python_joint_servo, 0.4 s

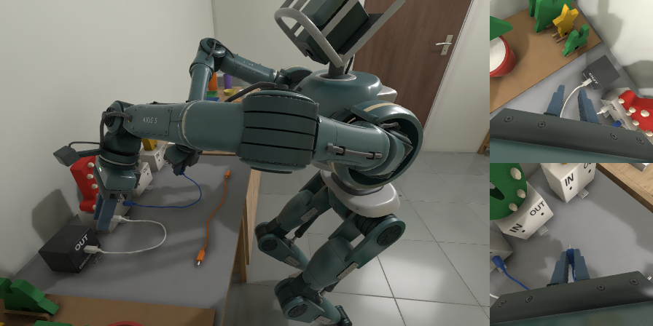R joints 118 11 -121 100 -89 82 -47, 478 -91 67, 32 -38 -87, -76 -65 0, 12. L joints 118 26 -117 83 87 -74 80, 611 183 145, 45 21 -87, 42 -91 0, 27. Torso joints 265. Base. Camera 390 592 481, -16 -84 -52, -98 21 -4
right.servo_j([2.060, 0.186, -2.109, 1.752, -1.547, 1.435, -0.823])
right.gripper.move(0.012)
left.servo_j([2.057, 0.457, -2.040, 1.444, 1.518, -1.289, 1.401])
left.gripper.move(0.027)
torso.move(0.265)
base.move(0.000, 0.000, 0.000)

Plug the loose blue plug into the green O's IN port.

right.servo_j([2.009, 0.190, -2.110, 1.644, -1.662, 1.308, -1.143])
right.gripper.move(0.000)
